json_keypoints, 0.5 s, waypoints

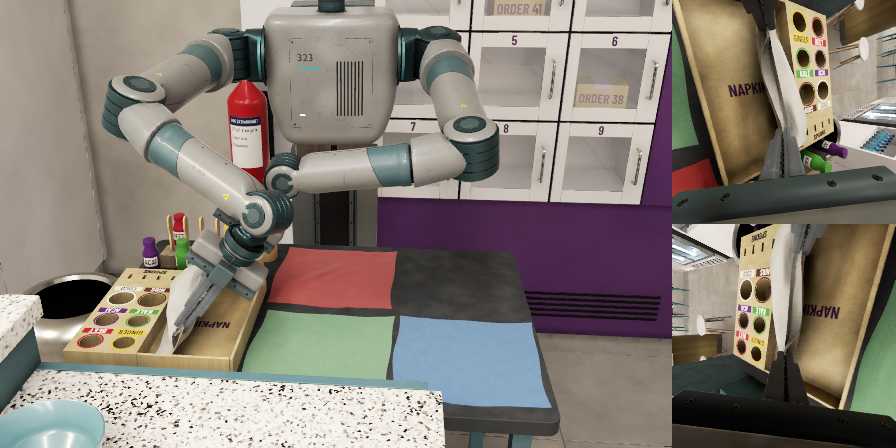R 676 -245 72, -4 -59 -81, 6 80 -59, 2. L 501 -231 72, -4 -60 -80, -6 -80 60, 2. Base. Camera 1724 41 731, -91 -2 -41, -2 100 -1
{"right": {"points": [681.1, -173.9, 168.5, 675.2, -253.8, 78.4, 676.6, -235.8, 65.1]}, "left": {"points": [506.3, -159.3, 167.6, 500.3, -240.3, 78.5, 501.7, -222.4, 65.0]}, "base": [0.0, 0.0, 0.000]}

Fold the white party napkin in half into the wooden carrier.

{"right": {"points": [683.7, -133.8, 141.5, 677.4, -218.8, 56.5, 678.7, -203.6, 43.5]}, "left": {"points": [508.8, -119.7, 140.6, 502.7, -207.3, 57.8, 504.2, -188.4, 41.6]}, "base": [-0.1, 0.0, 0.000]}
